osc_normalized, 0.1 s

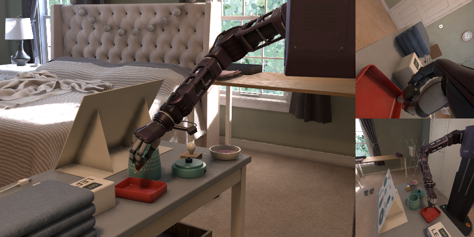R 518 -12 101, 37 13 -92, 22 95 23, 25, tips 12 20 104, 20 57 106, 5 58 105, -8 35 48, -18 34 43. Base. Camera -30 1165 516, 34 -91 -22, -94 -35 -1

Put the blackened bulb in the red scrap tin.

[0.006, 0.001, -0.078, 0.000, 0.000, 0.000, 0.74, 0.000, 0.000, 0.000, 0.000, 0.000, 0.000, 0.000, 0.000, 0.000, 0.000, 0.000, 0.000, 0.000, 0.000, 0.000, 0.000, 0.000, 0.000]
